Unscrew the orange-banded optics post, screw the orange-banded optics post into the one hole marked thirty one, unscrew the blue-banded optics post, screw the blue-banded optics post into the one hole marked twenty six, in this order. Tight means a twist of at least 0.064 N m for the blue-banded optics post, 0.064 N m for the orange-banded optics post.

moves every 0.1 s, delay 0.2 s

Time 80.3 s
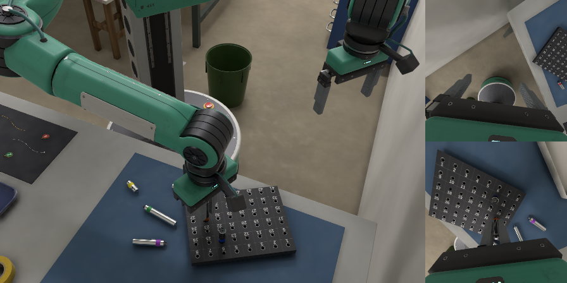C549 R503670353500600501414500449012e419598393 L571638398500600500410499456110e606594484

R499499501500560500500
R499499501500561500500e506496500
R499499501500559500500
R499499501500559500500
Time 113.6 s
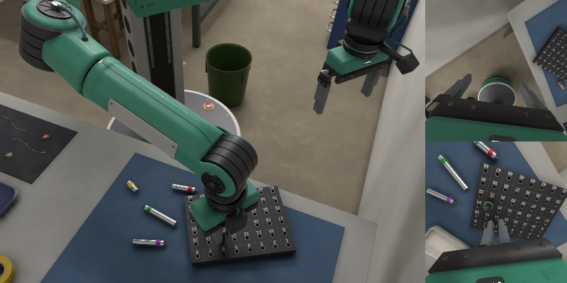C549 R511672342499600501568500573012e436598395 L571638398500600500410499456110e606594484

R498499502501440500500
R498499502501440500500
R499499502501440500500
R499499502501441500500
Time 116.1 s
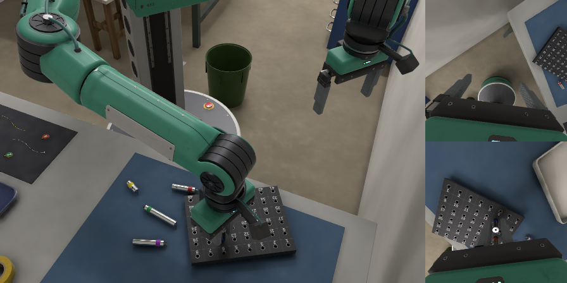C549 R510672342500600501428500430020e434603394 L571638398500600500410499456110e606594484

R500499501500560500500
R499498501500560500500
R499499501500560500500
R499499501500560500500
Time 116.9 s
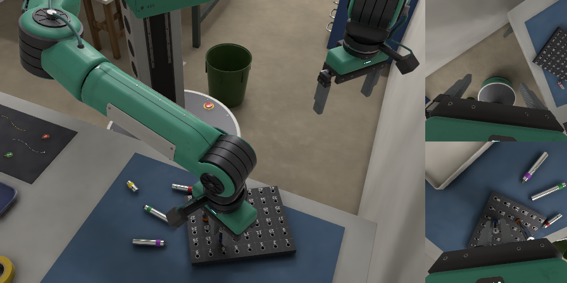C549 R510672342499600501438498579020e435601395 L571638398500600500410499456110e606594484

R500500502499559500500e505499501
R499500501500559500500
R500496500500560500500
R499500502500560500500
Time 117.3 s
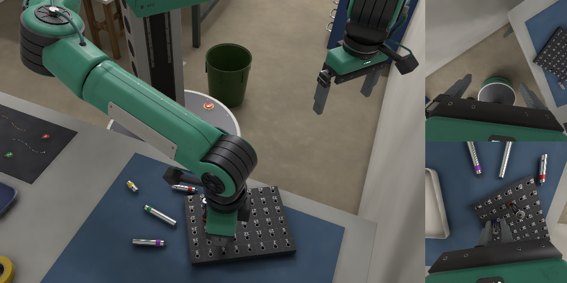C549 R510672342499600502535499594020e436598395 L571638398500600500410499456110e606593484

R499499502499560500500
R499499501499560500500e505496501
R500499501500561500500
R500498501500560500500
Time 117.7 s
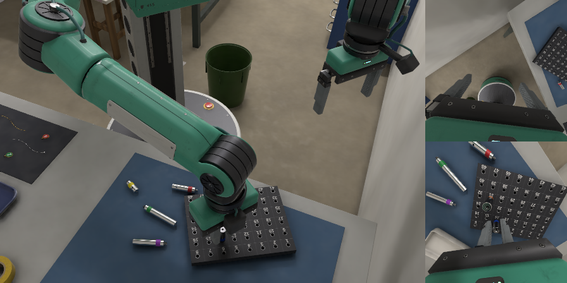C549 R510672342500600501595500532020e436597395 L571638398500600500410499456110e606594484

R499498501500559501500
R499499501500559501500
R499499501500560500500
R499499501500560500500
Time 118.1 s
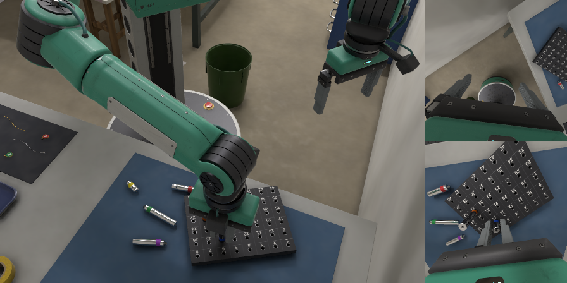C549 R510672342499600501584501446020e437595395 L571638398500600500410499456110e606594484

R499498501500560500500e508495502
R500498501499561500500
R500498501499556500480
R499499501500535500500
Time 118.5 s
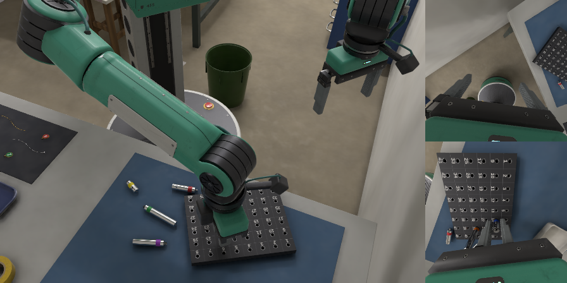C549 R510672342500600501510501400020e438592396 L571638398500600500410499456110e606594484

hold
R499499501500502500500
R499499501500496500500
R499499501500475500500
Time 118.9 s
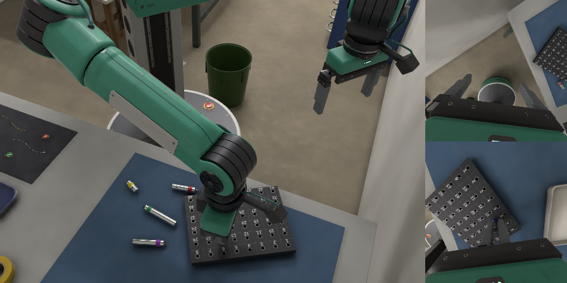C549 R510672342500600501468501405012e438591396 L571638398500600500410499456110e606594484

R499499501500453500500
R499498502500443500500
R499498502500440500500
R499498502500439500500
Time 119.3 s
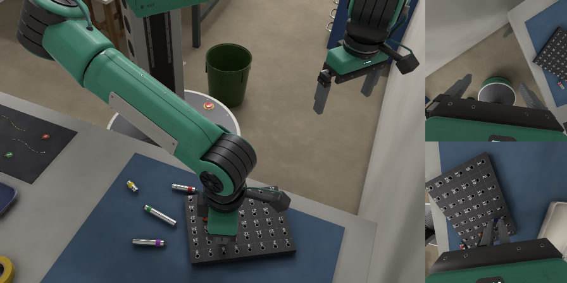C549 R510672342500600501514501401012e437593396 L571638398500600500410499456110e606594484

R499498502500441500500
R499498502500441500500
R499498502500440500500
R499498502501439500500
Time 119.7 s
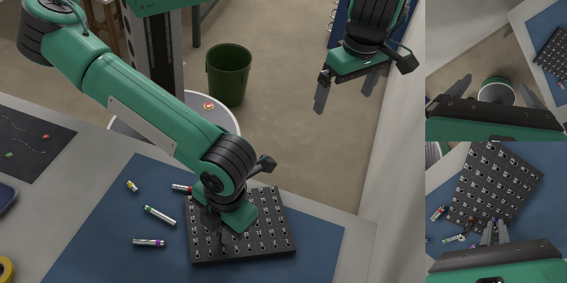C549 R511672342500600501586501449012e436595395 L571638398500600500410499456110e606594484

R499498502501440500500
R499498502500441500500e504504501
R499498502500441500500
R499498502501440500500
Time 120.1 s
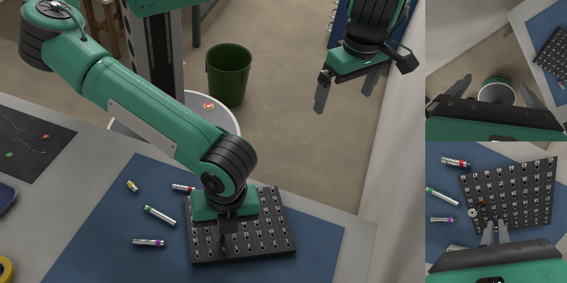C549 R511672342500600501593500536012e436597395 L571638398500600500410499456110e606593484

R499498502501440500500
R499497502500440500500
R498497502501440500500
R498497502501441500500
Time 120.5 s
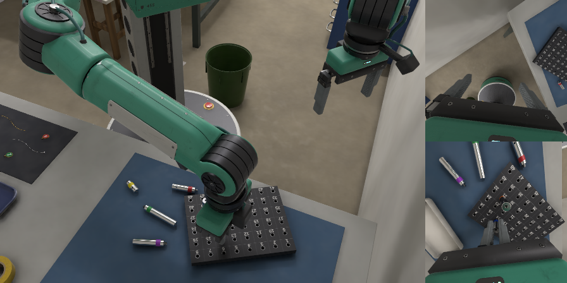C549 R511672342499600501530499595012e435599395 L571638398500600500410499456110e606594484

R498497502501440500500
R499497502501439500500
R499497502501440500500
R499497501501441500500e506502501 Le498501498
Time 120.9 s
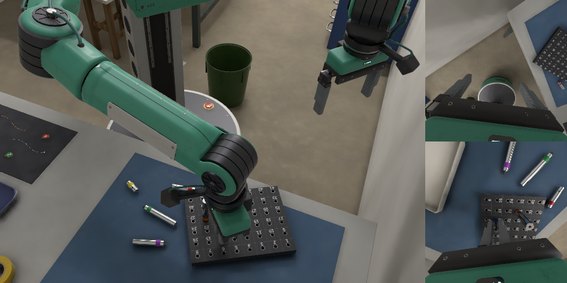C549 R511672342499600501444499583012e435601395 L571638398500600500410499456110e606593484

R498497501501440500500
R498497501500440500500
R499498501500441500500
R499500502500440500500
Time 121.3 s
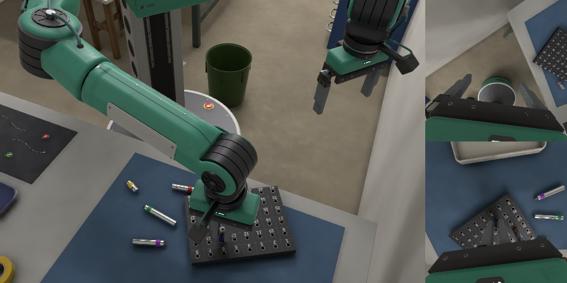C549 R510671342500600501400499508012e434601395 L571638398500600500410499456110e606593484

R500499502500444500500
R499499501500466500500
R499499501500487500500
hold
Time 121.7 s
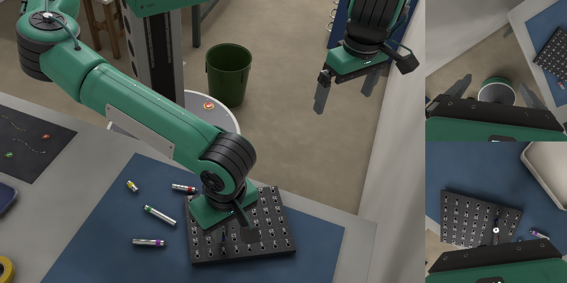C549 R510671342500600501427500432012e434602394 L571638398500600500410499456110e606593484

hold
R499492501500501501500
R501485502501502501500
R510483508
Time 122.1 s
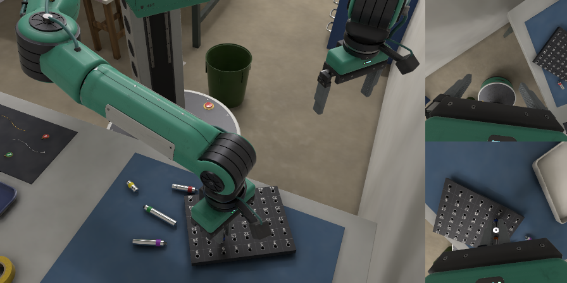C549 R510671342500600501430500429012e434602395 L571638398500600500410499456110e606593484

R520486515500501500500
R531491522499501500500
R538494526500502500500
R536498526500502500500
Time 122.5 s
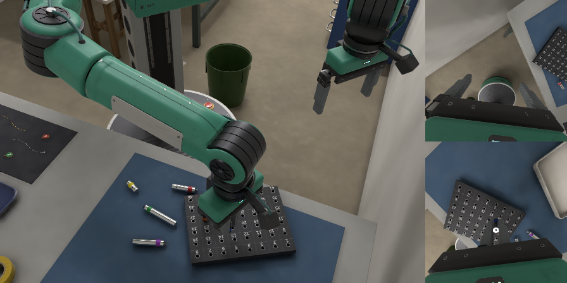C549 R516665346499600501428500430012e440599396 L571638398500600500410500456110e606593484

R531500523
R521502516499501499500
R513503510
R505503505500501499500
